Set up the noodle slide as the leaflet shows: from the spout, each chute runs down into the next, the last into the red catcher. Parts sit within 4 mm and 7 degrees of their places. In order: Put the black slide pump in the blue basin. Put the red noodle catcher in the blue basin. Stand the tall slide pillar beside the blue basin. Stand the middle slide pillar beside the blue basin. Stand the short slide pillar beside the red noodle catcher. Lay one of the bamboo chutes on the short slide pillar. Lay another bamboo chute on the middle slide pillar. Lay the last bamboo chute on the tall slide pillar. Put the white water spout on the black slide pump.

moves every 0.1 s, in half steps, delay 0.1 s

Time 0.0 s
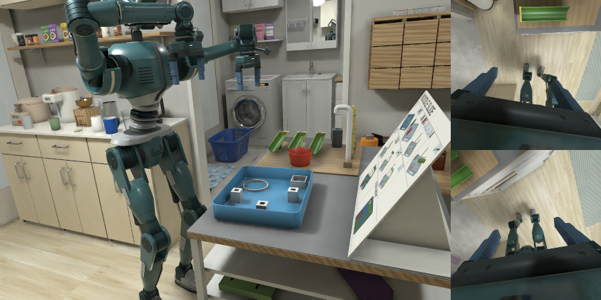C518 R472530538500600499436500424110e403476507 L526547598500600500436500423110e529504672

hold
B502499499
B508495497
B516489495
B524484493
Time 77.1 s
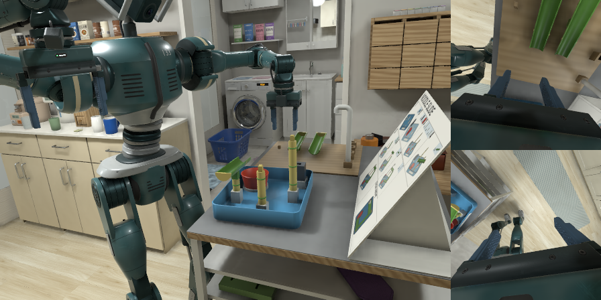C518 R429530405500600500422500437110e356493413 L553577536500600500592500460060e533518608

L554520590e443510544
L550526585502502499500
L547532578
L538534562
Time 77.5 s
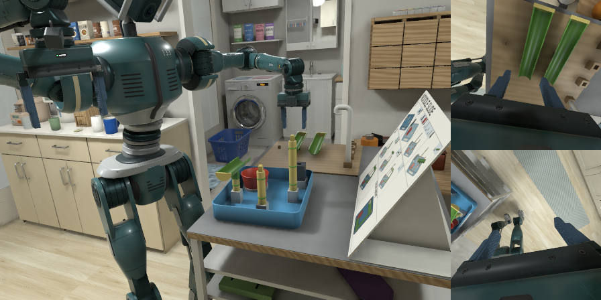C518 R429530405500600500422500437110e356493413 L564583554500600500592500460060e523519616

L522532536
L510524518
L502512506
hold
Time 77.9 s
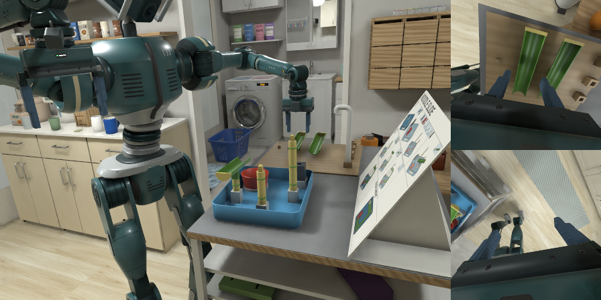C518 R429530405500600500422500437110e356493413 L568588559500600501591500460060e521519616

hold
hold
L499510498498502501500
L498522501
L498538501e502504499
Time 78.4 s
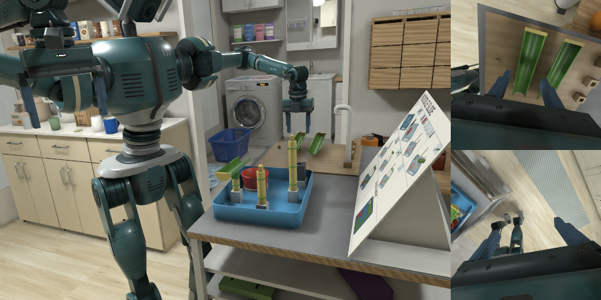C518 R429530405500600500422500437110e356493413 L567590558500600500591500459060e522518616

L498548501e508506494
L500540500
L500526500
L498514501
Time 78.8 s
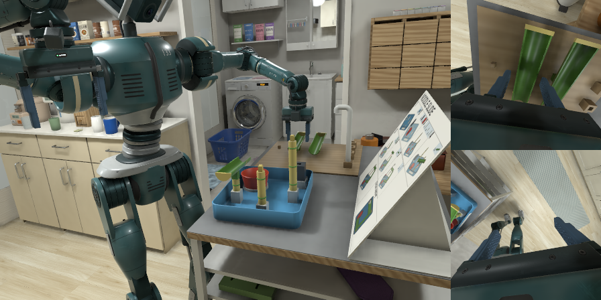C518 R429530405500600500422500437110e356493413 L567599559500600500591500459060e523519615

hold
L500500500
L500500500500500500460
L500500500500500500460
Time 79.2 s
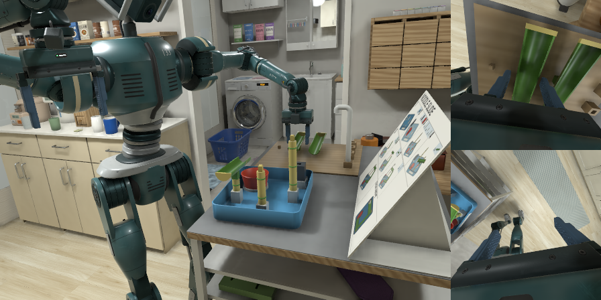C518 R429530405500600500422500437110e356493413 L567599559500600500591500459059e523519615

L500500500500500500460
L500500500500500500460
L500500500500500500460
hold
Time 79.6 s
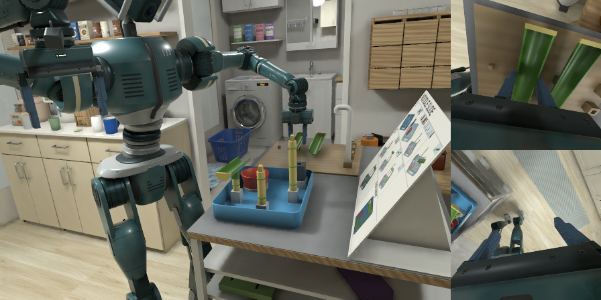C518 R429530405500600500422500437110e356493413 L567599559500600500591500459039e523519615

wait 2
L500492500
L500482500
L500472500
L498466496500502500500
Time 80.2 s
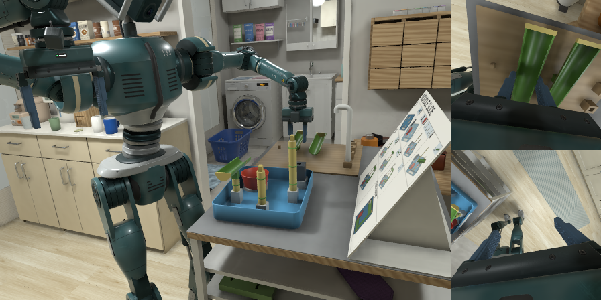C518 R429530405500600500422500437110e356493413 L567596559500600500591500459039e522519616

L490462482500506500500
L480458463500514500500
L466452441500522500500e514506492
L456448423500528500500
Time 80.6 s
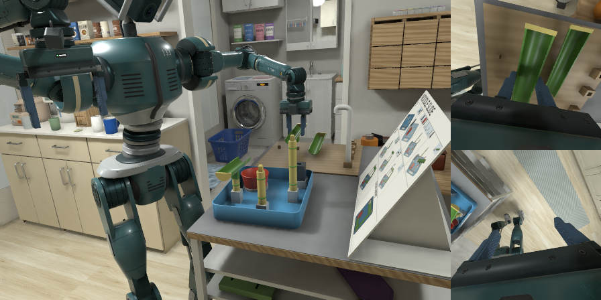C518 R429530405500600500422500437110e356493413 L561585550500600500585500448039e523519615

L451446417500532500500
L449448413499532503500
L449450413499532503500
L447450412500534500500
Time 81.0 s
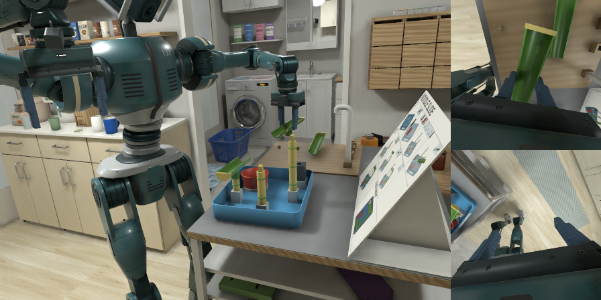C518 R429530405500600500422500437110e356493413 L552575534500600500573500431039e534518607

L447450414500534500500
L449450413499532503500
L452454410499532503500
L454458404498534501500e558472398
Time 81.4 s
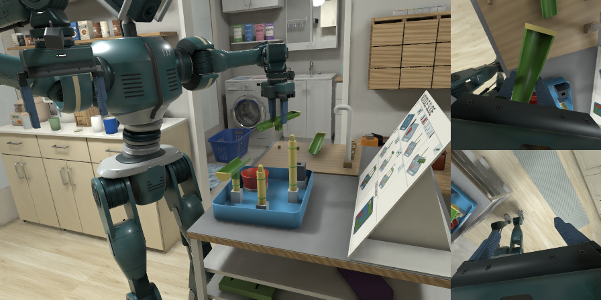C518 R429530405500600500422500437110e356493413 L540564515500600500553500415039e547516590

L458464403498534501500e552470393
L463470399498536501500
L464478396500538500500
L468482392498538501500
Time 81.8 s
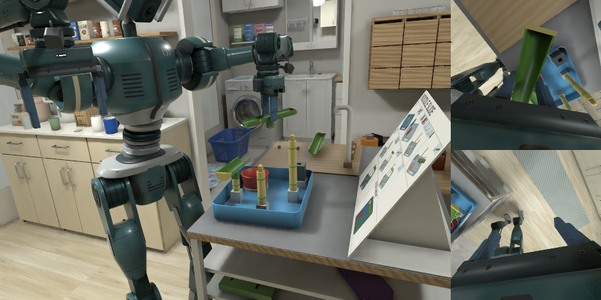C518 R429530405500600500422500437110e356493413 L531558494500600500529500404039e556510564

L473490392498536501500
L477496388498536501500
L480498389498536501500e491490384
L483500390498538501500e482486392
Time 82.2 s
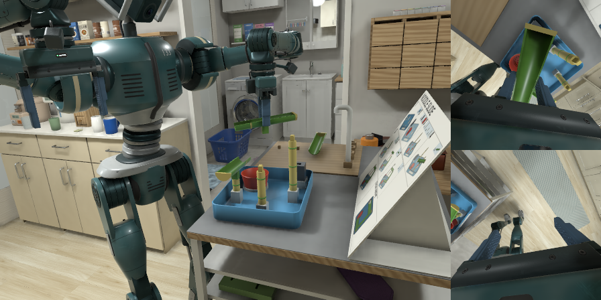C518 R429530405500600500422500437110e356493413 L525556470499600500502500400039e557507539

L483504390497538499500e474492396
L482506388497536499500
L484512393497534499500
L487520405500532500500
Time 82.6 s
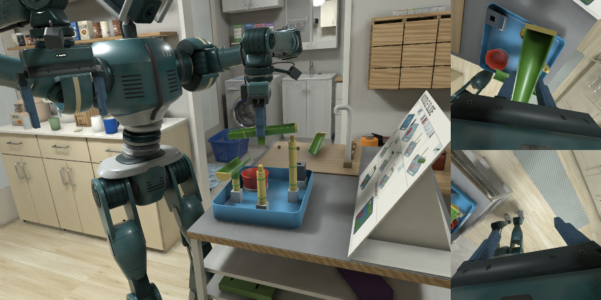C518 R429530405500600500422500437110e356493413 L521557447500600500475500403039e549507516

L491528434500522500500
L497530464497512499500
L503520488
hold
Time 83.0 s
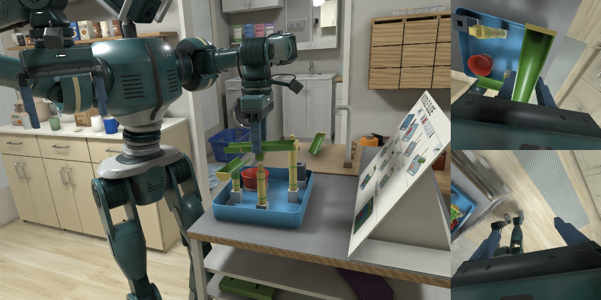C518 R429530405500600500422500437110e356493413 L519562437500600500464500407039e545510508

L503500501500500500500
hold
L500500500
L500504500
L500506500
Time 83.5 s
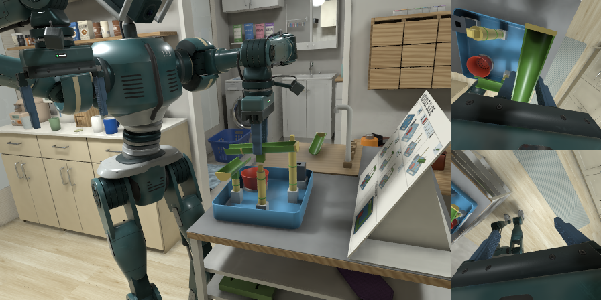C518 R429530405500600500422500437110e356493413 L519563437500600500464500407039e545510508

L500506500
L498506501
L498508501
L500510500
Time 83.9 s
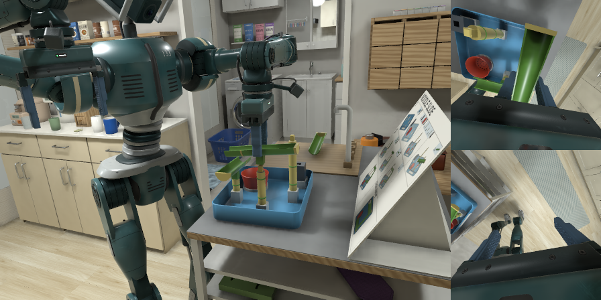C518 R429530405500600500422500437110e356493413 L519564437500600500464500407039e545511508

L500510500
L500510500
L500510500
L500510500
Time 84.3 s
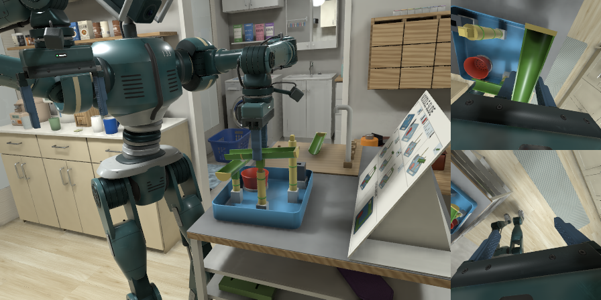C518 R429530405500600500422500437110e356493413 L519566437500600500464500407039e545512508

L500510500
L500510500
L501510502
L501508502
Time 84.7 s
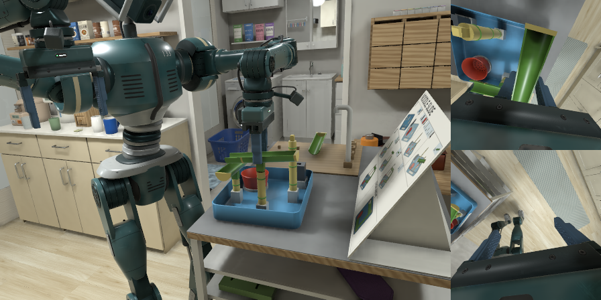C518 R429530405500600500422500437110e356493413 L519568437500600500464499407039e545513508

L500506500
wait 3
L500500500
hold
hold
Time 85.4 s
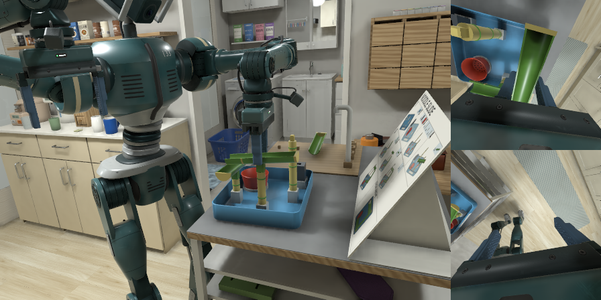C518 R429530405500600500422500437110e356493413 L519568437500600500464500407039e545513508

hold
L500500500500500500512
hold
hold
hold
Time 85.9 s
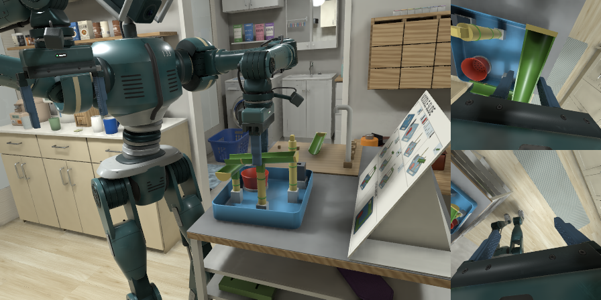C518 R429530405500600500422500437110e356493413 L519568437500600500464500407051e545513508

L500498500
L500492500
L500480500
L500466500
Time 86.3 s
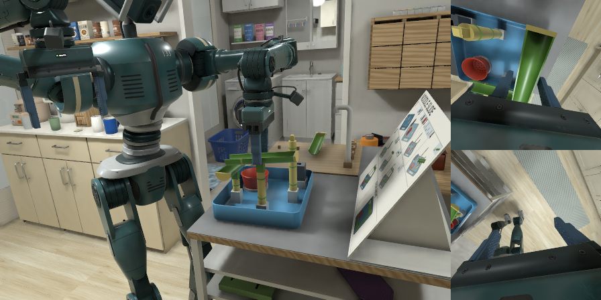C518 R429530405500600500422500437110e356493413 L519567437500600500464500407051e545512508

L503462507500498500500
L509468526500492500500
L516482552500482500509
L525488578500472500500
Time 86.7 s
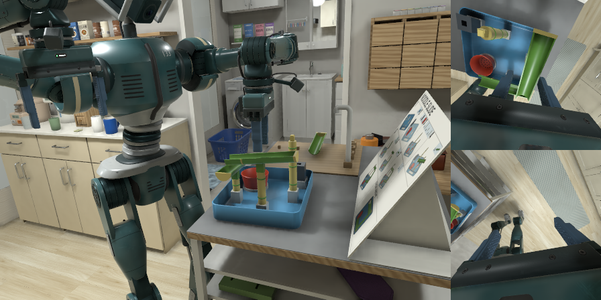C518 R429530405500600500422500437110e356493413 L522560445500600499473499404060e548509514

L532494595500468500500
L534496603502466499500
L534498608502464499500
L533500606503462501500
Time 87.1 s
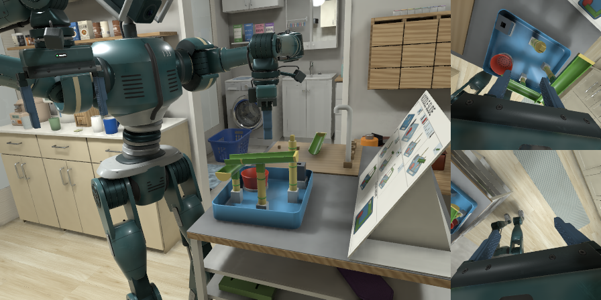C518 R429530405500600500422500437110e356493413 L528559464501600499495499400060e556509535

L535500607501462502500e511502615
L539502605500464500500e502504615
L541506604502464499500e494506616
L544510601503464501500e485514611
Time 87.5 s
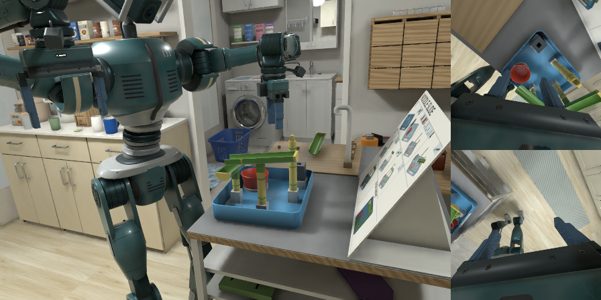C518 R429530405500600500422500437110e356493413 L537560486500600499522499403060e557510559

L547514599503462501500
L551518598502464499500
L557520595502464499500
L560524592502464499500
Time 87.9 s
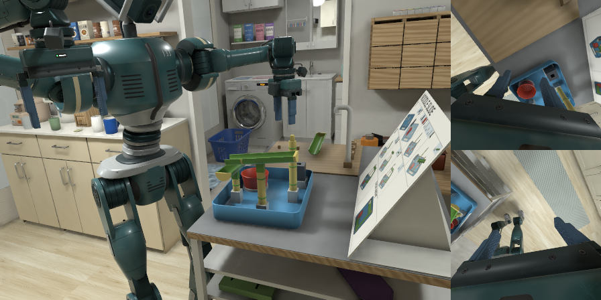C518 R429530405500600500422500437110e356493413 L548564507500600499548499412060e551515582

L563528590502464499500
L563532586502466499500
L566534582502466499500
L567536580502466499500
